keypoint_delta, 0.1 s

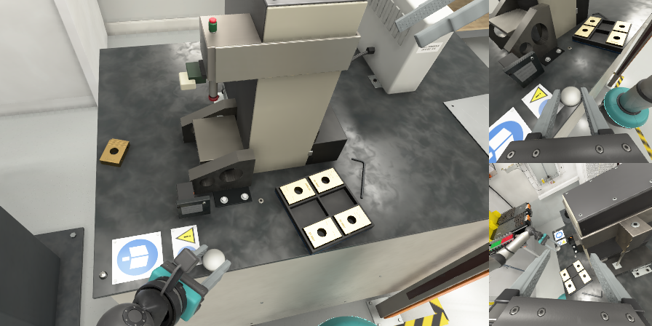R 249 253 406, -77 62 -14, 13 37 92, 80. L -15 605 204, 43 65 63, 84 -1 -55, 41. Camera 623, 6 82 57, 100 -7 0

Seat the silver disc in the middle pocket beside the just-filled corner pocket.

L502492501492500505509500494
